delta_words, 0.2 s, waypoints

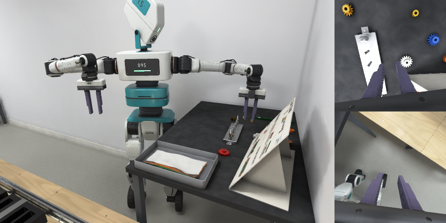R -381 356 983, -1 100 0, -100 -1 8, 40. L 441 437 1037, -1 100 0, 89 0 -46, 30. Base. Camera 538, -1 35 94, 100 3 0

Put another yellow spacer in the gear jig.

L right 47 down 3 away 22 tipaway 0 B500500500
